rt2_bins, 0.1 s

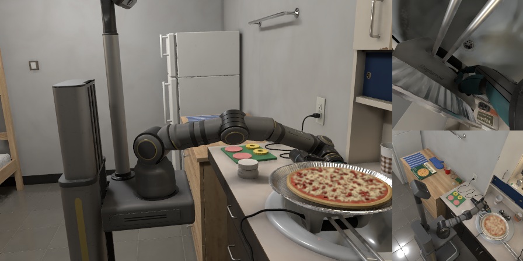R 573 -261 126, -17 -93 32, 15 -34 -93, 0, tips 27 65 79, 24 93 102, 5 34 54. Base. Camera 74 -1022 493, 12 96 -24, 99 -13 -3

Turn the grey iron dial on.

0 126 137 129 133 128 129 255 128 128 128 128 128 128 128 128 128 128 128 128
